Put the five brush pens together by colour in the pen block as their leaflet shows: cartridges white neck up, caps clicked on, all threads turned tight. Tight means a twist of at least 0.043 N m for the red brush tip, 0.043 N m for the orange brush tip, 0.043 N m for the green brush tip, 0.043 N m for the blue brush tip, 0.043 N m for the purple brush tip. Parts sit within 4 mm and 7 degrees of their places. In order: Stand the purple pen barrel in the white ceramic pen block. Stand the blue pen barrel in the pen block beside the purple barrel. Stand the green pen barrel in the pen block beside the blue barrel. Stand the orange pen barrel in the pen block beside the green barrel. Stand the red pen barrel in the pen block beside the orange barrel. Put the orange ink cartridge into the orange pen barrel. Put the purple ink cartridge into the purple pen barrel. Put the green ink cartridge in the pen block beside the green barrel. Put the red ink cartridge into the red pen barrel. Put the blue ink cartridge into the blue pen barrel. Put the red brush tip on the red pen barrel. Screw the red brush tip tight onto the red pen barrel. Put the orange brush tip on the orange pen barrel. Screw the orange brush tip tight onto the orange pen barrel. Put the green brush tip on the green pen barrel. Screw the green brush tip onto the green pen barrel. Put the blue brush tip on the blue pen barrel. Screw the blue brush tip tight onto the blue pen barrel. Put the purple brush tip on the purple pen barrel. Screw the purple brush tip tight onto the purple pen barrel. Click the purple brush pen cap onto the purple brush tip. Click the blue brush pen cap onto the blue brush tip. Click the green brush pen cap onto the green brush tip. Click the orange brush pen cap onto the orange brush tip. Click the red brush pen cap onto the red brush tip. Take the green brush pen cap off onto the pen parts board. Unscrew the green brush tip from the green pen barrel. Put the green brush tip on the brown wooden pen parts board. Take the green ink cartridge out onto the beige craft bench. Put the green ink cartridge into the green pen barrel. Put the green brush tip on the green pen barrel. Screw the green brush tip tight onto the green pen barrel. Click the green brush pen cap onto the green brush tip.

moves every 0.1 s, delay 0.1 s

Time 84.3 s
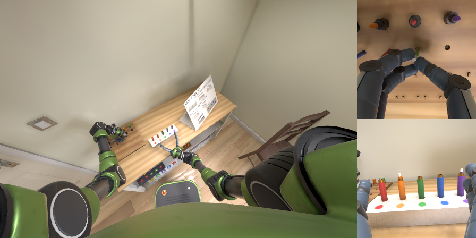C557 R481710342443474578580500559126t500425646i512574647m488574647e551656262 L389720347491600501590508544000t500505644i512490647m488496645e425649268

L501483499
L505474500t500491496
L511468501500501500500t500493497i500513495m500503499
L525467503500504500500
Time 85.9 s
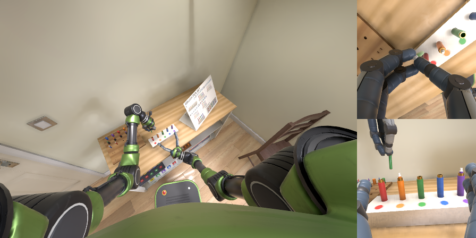C557 R481710342443474578580500559126t500425646i512574647m488574647e550656262 L449694356491599509597510477000t500505644i512491647m488497645e443651269

L544503505500511500500
L533507504500507499500
L524509502500505499500i500515493
L513507501
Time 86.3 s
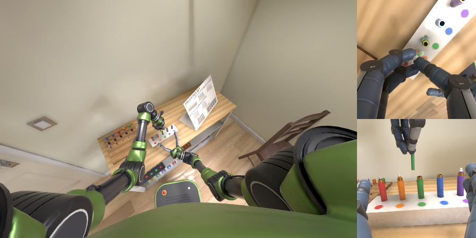C557 R481710342443474578580500559126t500425646i512574647m488574647e550656262 L467696358493599510592511461000t500505644i512491647m488497645e447649274

hold
hold
L500499499
hold
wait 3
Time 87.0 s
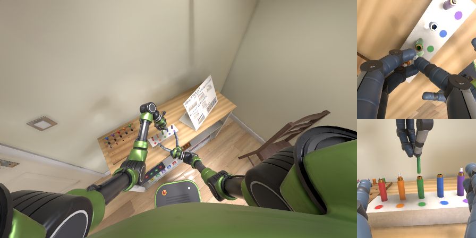C557 R481710342443474578580500559126t500425646i512574647m488574647e550656262 L469697359494599510591510460000t500505644i512491647m488497645e448649274

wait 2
L500501499
L500502499
L500503499
L500503499
L500503499
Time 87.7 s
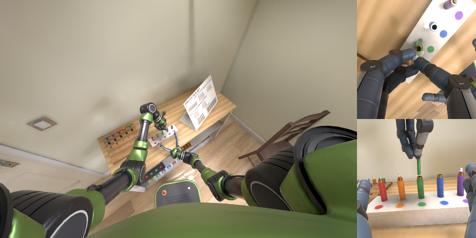C557 R481710342443474578580500559126t500425646i512574647m488574647e550656262 L469698359494599510591510460000t500505644i512491647m488497645e448649274

L500502499
L500502499
L500502499
hold
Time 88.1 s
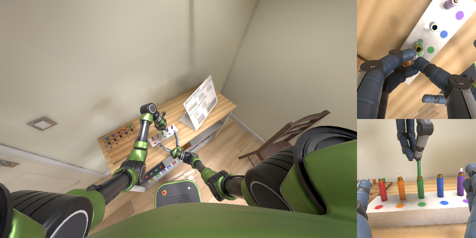C557 R481710342443474578580500559126t500425646i512574647m488574647e550656262 L469699359494599510591510460000t500505644i512491647m488497645e448649274

hold
hold
L500504497503500500500t500492497i500516493
L500508496505500499500
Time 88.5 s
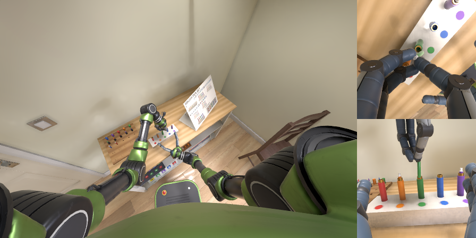C557 R481710342443474578580500559126t500425646i512574647m488574647e550656262 L469699359494599510591510460000t500505644i512491647m488497645e448649274

L499512495506500499500
L499513496505500499500
L499515497504500499500
L500514499t500494498i500511494m500501499
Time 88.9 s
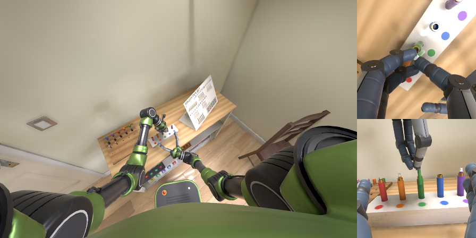C557 R481710342443474578580500559126t500425646i512574647m488574647e550656262 L469703358494599516591512460000t500506645i512492647m488498644e448651270

L500511500t500497499i500508496m500498500
L500507500501500500500t500497499i500506497m500499500
Lt500499500i500503499m500501500
Lt500500499i500499500m500501500
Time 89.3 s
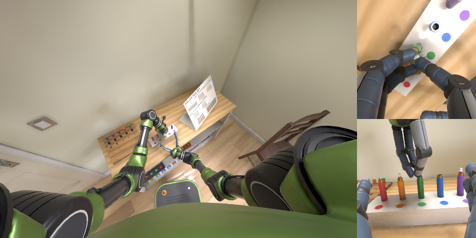C557 R481710343443474578580500559126t500425646i512574647m488574647e550656262 L469707358495598518591512461000t500507645i512491647m488496645e447651269

Lt500501500i500498500m500499500
Lt500503500i500497500m500497500
Lt500504500i500496500m500495500
Lt500511499i500492499m500489501
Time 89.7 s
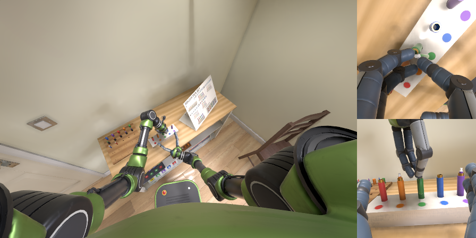C557 R481710342443474578580500559126t500425646i512574647m488574647e550656262 L469708358495598518591512461001t500510646i512488648m488495645e448651268

Lt500512499i500494499m500489501
Lt500508500
Lt500502500m500495501
L500498499i500498500m500497501
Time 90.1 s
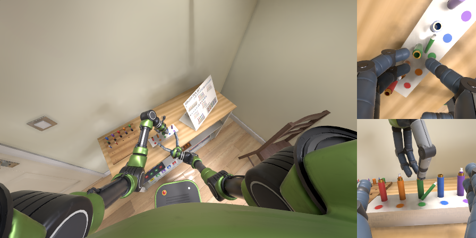C557 R481710342443474578580500559126t500425646i512574647m488574647e550656262 L469708358495598518591512461020t500521645i512482647m488484646e448651268

L499490499i500499500
L496482498m500498500
L484479496500499500500
L470483492500497500500m500499500
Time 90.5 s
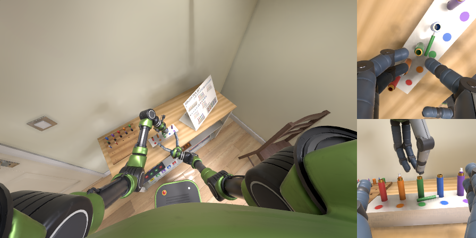C557 R481710342443474578580500559126t500425646i512574647m488574647e550656262 L468704358495598519591512461022t500520645i512481647m488482646e447651268

L455489490499492500500
L445495488498487499500
L438500487498480499500
L435503485498475499500
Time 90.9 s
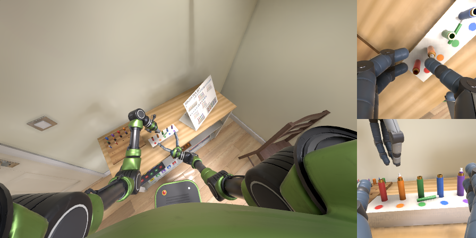C557 R481710342443474578580500559126t500425646i512574647m488574647e550656262 L451700354494598517595510471022t500520645i512481647m488481646e444652265

L434504485497472499500
L434505485497470499500
L434506486497468499500
L435506486497468500500
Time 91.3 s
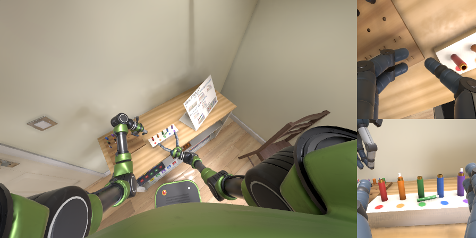C557 R481710342443474578580500559126t500425646i512574647m488574647e551656262 L427702349492599510600508506022t500520645i512481647m488481646e439653260

L435507486497469500500
L435507486497471499500
L435508486498474499500
L436508487498478500500
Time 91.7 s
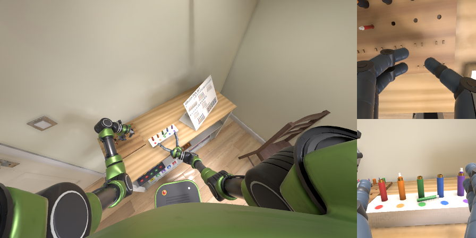C557 R481710342443474578580500559126t500425646i512574647m488574647e551656262 L403705344491600503590507543022t500520645i512481647m488481646e434653259

L443509487498485500500
L451510489499491501500
L465515491
L478518495
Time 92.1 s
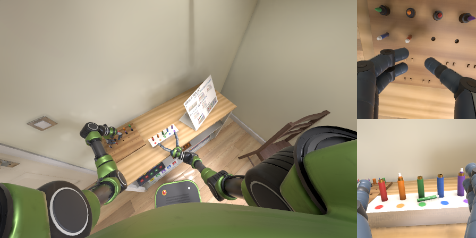C557 R481710342443474578580500559126t500425646i512574647m488574647e551656262 L383709340491600499581507559022t500520645i512481647m488481646e427651262

L490514497
hold
hold
hold
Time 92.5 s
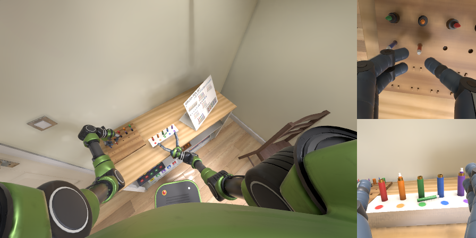C557 R481710342443474578580500559126t500425646i512574647m488574647e551656262 L379714339491600499581508559022t500520645i512481647m488481646e425650263

hold
hold
hold
L502499500
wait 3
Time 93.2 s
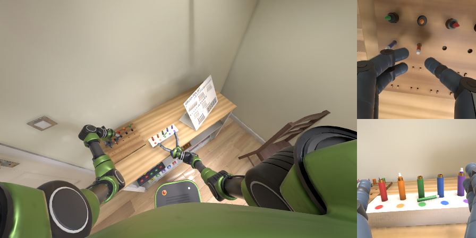C557 R481710342443474578580500559126t500425646i512574647m488574647e551656262 L379714340491600499581508559022t500520645i512481647m488481646e425651263

L501507499
L502515500500500499500
L502517500
L501514499t500497500i500504500m500504500
L501508499t500496500i500505500
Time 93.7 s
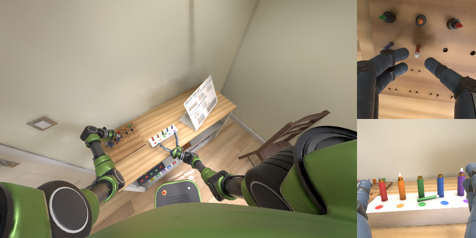C557 R481710342443474578580500559126t500425646i512574647m488574647e551656262 L379718340491600499581508559022t500520645i512481647m488481646e424650264

Li500505500m500505500
Lt500496500i500505500m500505500
Lt500496500i500505500m500505500
Li500505500m500505500
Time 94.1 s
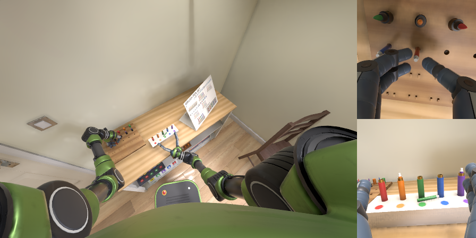C557 R481710342443474578580500559126t500425646i512574647m488574647e551656262 L379720340491600499581507559012t500516645i512486647m488486646e424650264

Lt500496501i500505500m500505500
Lt500496501i500505500m500505500
Lt500496500i500505500m500505500
Lt500499499i500501499m500501499
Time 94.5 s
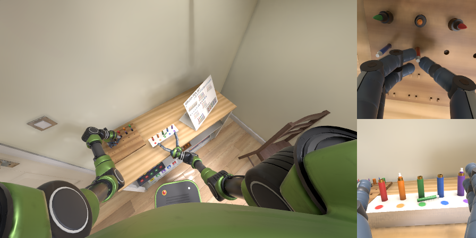C557 R481710342443474578580500559126t500425646i512574647m488574647e551656262 L379720340491600499581507559002t500511646i512492647m488492647e424650264

Lt500495497i500505497m500503498
Lt500490495i500508496m500505497
L501498499t500488494i500510495m500507496
L501491499t500490495i500511495m500506497
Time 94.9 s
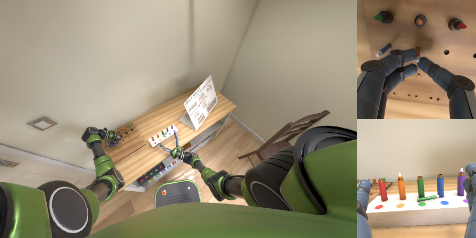C557 R481710342443474578580500559126t500425646i512574647m488574647e551656262 L379720340491600499581507559000t500510645i512493647m488495645e424650264

L502482499t500491496
L506472500500501500500t500492497m500503499
L513466500500502500500
L528465501500508500500i500512495
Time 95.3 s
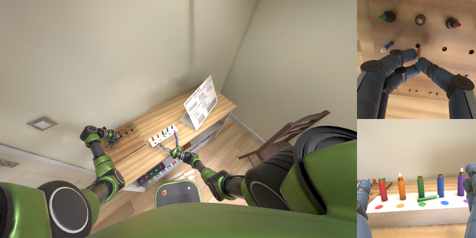C557 R481710342443474578580500559126t500425646i512574647m488574647e551656262 L380715340491600499581507559000t500507644i512492646m488499643e425651263

L543468502500514501500
L557473503500522501500
L564477504501528501500
L568481504501532501500
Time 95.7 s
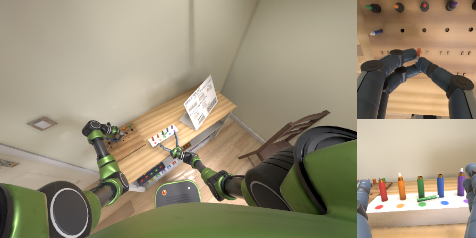C557 R481710342443474578580500559126t500425646i512574647m488574647e551656262 L393703341490600501589508545000t500508644i512492647m488499644e431652260

L569483505501532501500
L568485505500529501500
L566487504500524501500
L565489504500516500500
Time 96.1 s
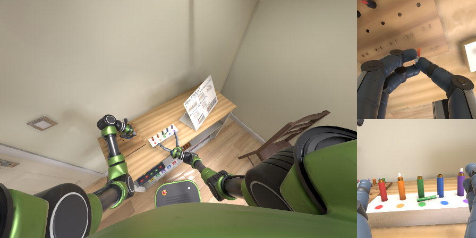C557 R481710342443474578580500559126t500425646i512574647m488574647e551656262 L418697343489599506599510508000t500508644i512492647m488499644e437654258

L563492504500509499500
L557497504
L548502503
L537507502
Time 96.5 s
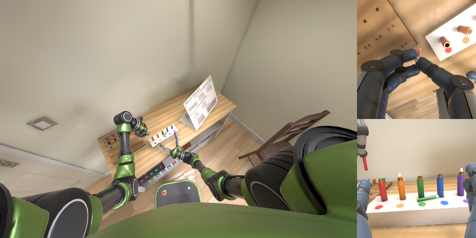C557 R481710342443474578580500559126t500425646i512574647m488574647e550656262 L440694344490599508599511493000t500508644i512492647m488499644e442654258

L526509501i500513494
L515507500
hold
hold
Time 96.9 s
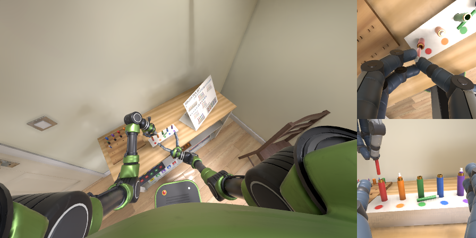C557 R481710342443474578580500559126t500425646i512574647m488574647e550656262 L451697345490599507599510493000t500508644i512492647m488499644e444654257

hold
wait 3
L499500499
hold
hold
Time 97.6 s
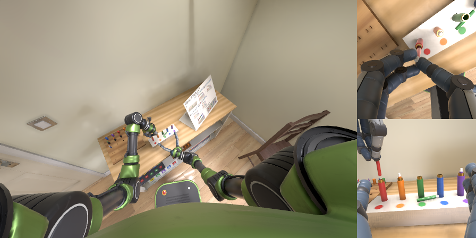C557 R481710342443474578580500559126t500425646i512574647m488574647e550656262 L451697345491599508599510493000t500508644i512492647m488499644e444654257

hold
L500501499
L500503499
L499504499t500493497i500514493
L500503499
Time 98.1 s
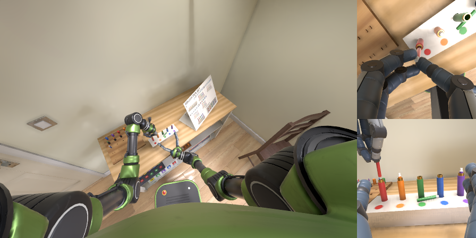C557 R481710342443474578580500559126t500425646i512574647m488574647e550656262 L451698345491599508599510493000t500508644i512492647m488499644e444654257

L500502499
L500502499
L500503499
hold
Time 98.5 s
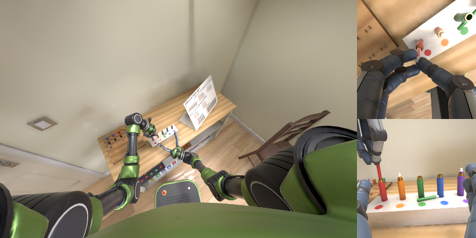C557 R481710342443474578580500559126t500425646i512574647m488574647e550656262 L451699345491599508599510493000t500508644i512493646m488499644e444654257

hold
hold
L500496499
L500492499
L500492500
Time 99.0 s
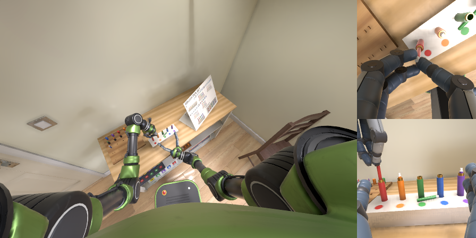C557 R481710342443474578580500559126t500425646i512574647m488574647e550656262 L451699345491599508599510493000t500508644i512493646m488499644e444654257

hold
hold
hold
L501501499
L501502498
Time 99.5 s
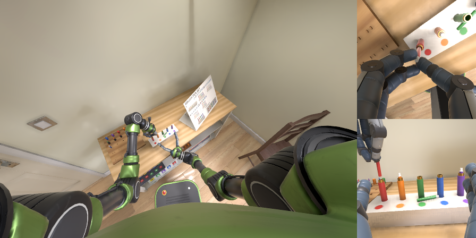C557 R481710342443474578580500559126t500425646i512574647m488574647e550656262 L451698345491599508599510493000t500508644i512493646m488499644e444654257

L501503498
L501503499
L501503499
L500503499
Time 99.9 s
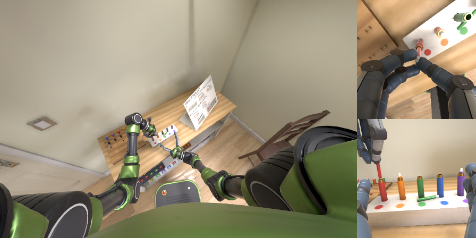C557 R481710342443474578580500559126t500425646i512574647m488574647e550656262 L451699345491599508599510493000t500508644i512493646m488499644e444654257

L500502499
L500502499
hold
hold
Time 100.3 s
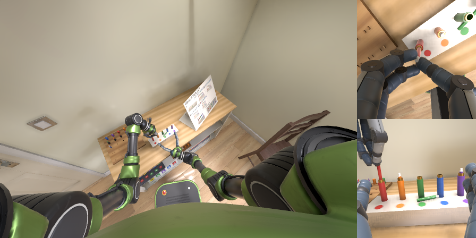C557 R481710342443474578580500559126t500425646i512574647m488574647e550656262 L451700345491599508599510493000t500508644i512493646m488499644e444654257

hold
L500504499501500501500t500494498i500514493
L500508498
L500512498502500501500
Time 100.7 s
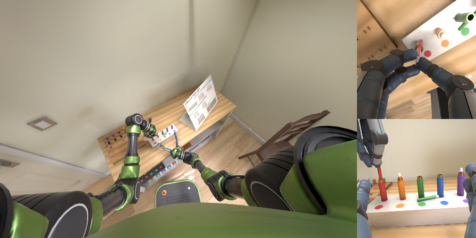C557 R481710342443474578580500559126t500425646i512574647m488574647e550656262 L451700345490599508599510493000t500508644i512493646m488499643e444654256

L501514498
L501514499
L500513499
L500510499
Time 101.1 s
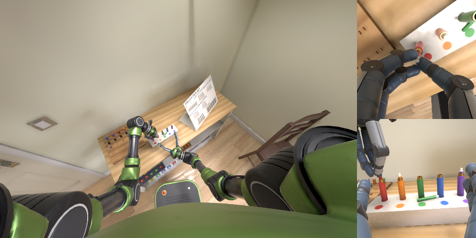C557 R481710342443474578580500559126t500425646i512574647m488574647e550656262 L451705345489599509599511493000t500508645i512493646m488499643e444655255

L500506499t500494498i500510495
L500503499t500498500i500504499m500501500
Lt500501500i500499500m500499500
Lt500502500i500498500m500498500
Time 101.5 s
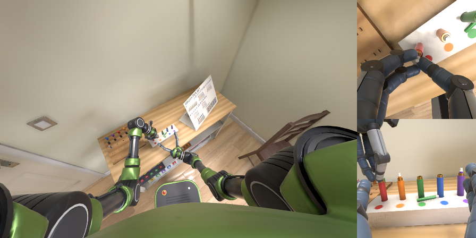C557 R481710342443474578580500559126t500425646i512574647m488574647e550656262 L451708345489599509599511493000t500509645i512492647m488499644e444655254

Lt500503499i500497499m500496500
Lt500504499i500497499m500495500
Lt500509500i500492500m500488502
Lt500507501m500488503
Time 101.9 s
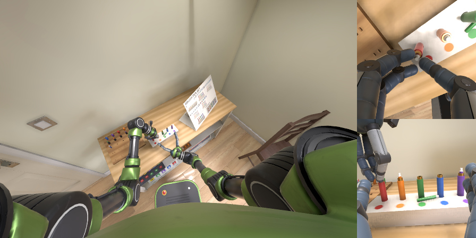C557 R481710342443474578580500559126t500425646i512574647m488574647e550656262 L451708345489599510599511493004t500513644i512489646m488494644e444655254

hold
Lm500495501
L500498499t500502500i500498500m500496500
L499490499m500497500
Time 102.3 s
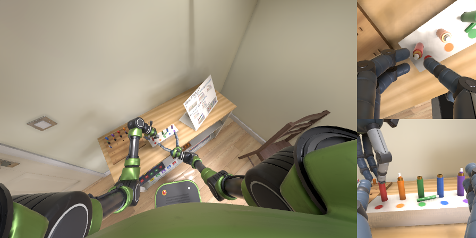C557 R481710342443474578580500559126t500425646i512574647m488574647e550656262 L451708345489599510599511493018t500519645i512482646m488484646e444655254

L496481499t500501500
L484479497500499500500
L469482494500497500500
L452490491500492500500
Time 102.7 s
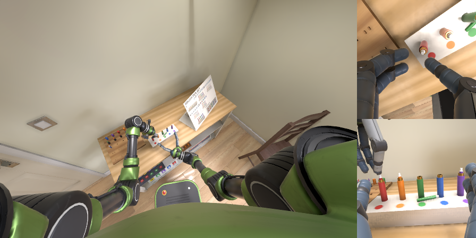C557 R481710342443474578580500559126t500425646i512574647m488574647e550656262 L447703344489599510599511494022t500520645i512481646m488481646e443655254

L441496490500486499500
L435501489499481499500
L432504488499477499500
L431505488498475499500
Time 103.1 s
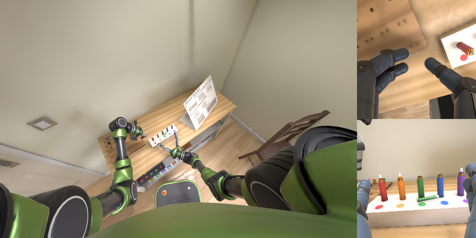C557 R481710342443474578580500559126t500425646i512574647m488574647e551656262 L426701341490599507599509512022t500520645i512481646m488481646e441655253

L431506489499473499500
L432507489499473499500
L432507489499474500500
L432508488499476500500
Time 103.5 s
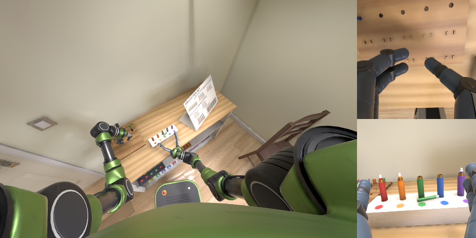C557 R481710342443474578580500559126t500425646i512574647m488574647e551656262 L401704337491600502590507544022t500520645i512481646m488481646e436654254

L433509489499480500500
L439510490499485500500
L448511492499491500500
L463515493500495501500
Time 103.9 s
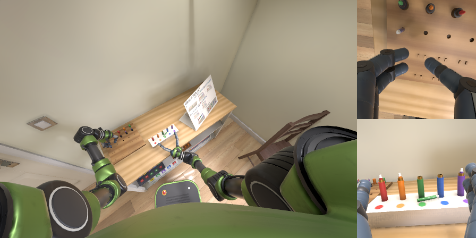C557 R481710342443474578580500559126t500425646i512574647m488574647e551656262 L377708334492600499577507563022t500520645i512481646m488481646e428652258

L477518495
L490514497
hold
hold
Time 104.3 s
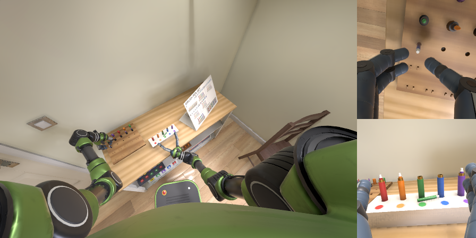C557 R481710342443474578580500559126t500425646i512574647m488574647e551656262 L369714332491600498575508566022t500520645i512481646m488481646e422650261

L501499499
hold
L501500499
L501507499
L502515500
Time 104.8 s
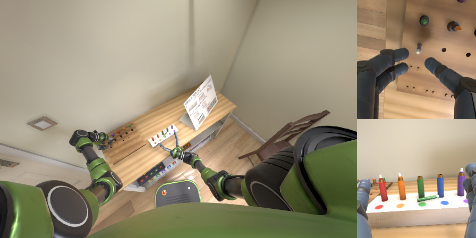C557 R481710342443474578580500559126t500425646i512574647m488574647e551656262 L369714332491600498575508566022t500520645i512481646m488481646e422650261

L501517500
L501514500t500496500i500504500m500503500
L501508499m500504500
Lt500496500i500504500m500504500
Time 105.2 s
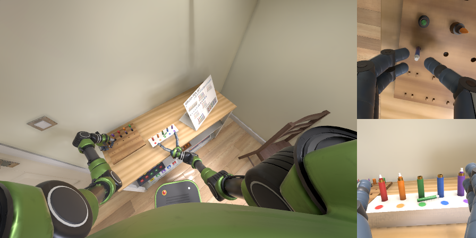C557 R481710342443474578580500559126t500425646i512574647m488574647e551656262 L369720332491600498575508566018t500518645i512483646m488483646e422650261

Lt500496500i500505500m500504500
Lt500496500m500504500
Lt500496500i500505500m500504500
Lt500496500i500505500m500504500
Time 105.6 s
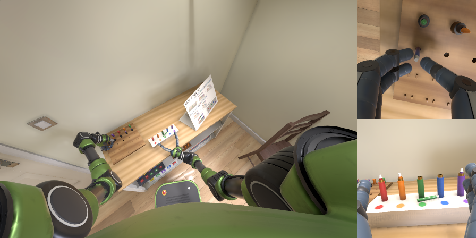C557 R481710342443474578580500559126t500425646i512574647m488574647e551656262 L369720332491600498575508566009t500513645i512488646m488487646e422650261

Lt500496500i500505500m500504500
Lt500495500i500505500m500504500
Lt500501500i500501500m500505500
Lt500501500m500505500
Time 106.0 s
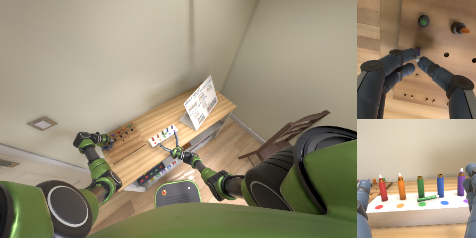C557 R481710342443474578580500559126t500425646i512574647m488574647e551656262 L369720332491600498575508566001t500510646i512491647m488492646e422650261

Lt500495498i500505498m500502499
Lt500489496i500508497m500504498
Lt500486493i500511495m500506496
L501497499t500489495
